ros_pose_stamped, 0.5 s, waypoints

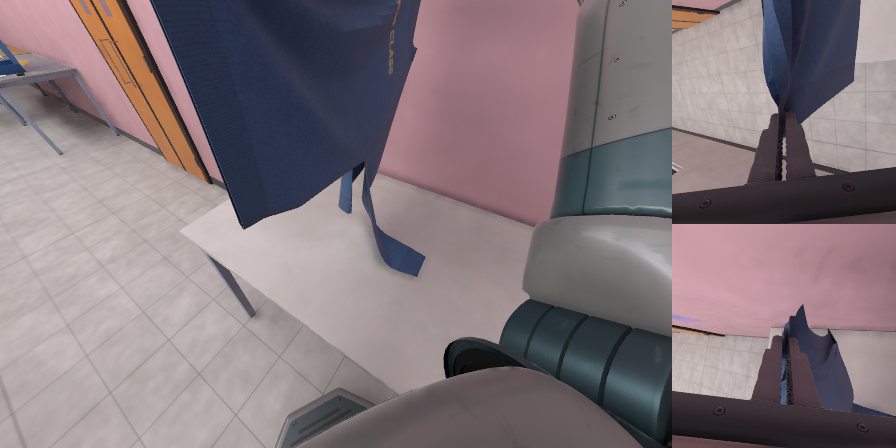R 750 -531 1491, 65 -8 -76, -71 -43 -56, 6. L 428 -20 1490, 48 30 -82, -70 -43 -57, 5. Base. Head -24 46. Camera 129 -36 1415, 63 -28 -72, -41 -91 0
right_pose: {position: {x: 0.7498, y: -0.5305, z: 1.4906}, orientation: {x: -0.786, y: 0.511, z: -0.312, w: 0.155}}
right_gripper: {position: 0.0064}
left_pose: {position: {x: 0.4284, y: -0.0199, z: 1.4896}, orientation: {x: -0.833, y: 0.467, z: -0.145, w: 0.261}}
left_gripper: {position: 0.0053}
base: {forward: 0.0000, left: 0.0000, turn_left: 0.000}
head: {pan: -0.421, tilt: 0.798}

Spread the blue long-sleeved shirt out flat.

right_pose: {position: {x: 0.7498, y: -0.5305, z: 1.5406}, orientation: {x: -0.785, y: 0.513, z: -0.311, w: 0.155}}
right_gripper: {position: 0.0072}
left_pose: {position: {x: 0.4284, y: -0.0199, z: 1.5396}, orientation: {x: -0.833, y: 0.466, z: -0.142, w: 0.261}}
left_gripper: {position: 0.0000}
base: {forward: -0.0003, left: -0.0004, turn_left: 0.000}
